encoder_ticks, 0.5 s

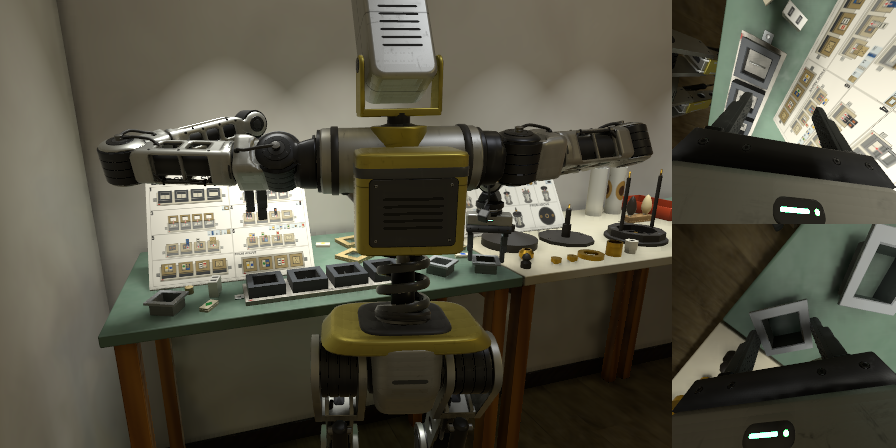R joints 101 73 -122 129 -102 71 -107, 316 -283 39, 0 0 -100, 26 97 0, 69. L joints 141 90 -124 140 104 -101 -11, 260 311 192, 0 0 -100, 89 46 0, 84. Torso joints 421. Base. Camera -763 123 429, 97 -1 -26, -1 -100 -2
3195,2877,661,3521,892,2861,828,69,3658,3071,637,3643,3227,899,1923,84,421,0,0,2048

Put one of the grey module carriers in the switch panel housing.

3233,2879,675,3536,932,2896,823,58,3655,3072,634,3644,3223,901,1922,84,422,0,0,2048
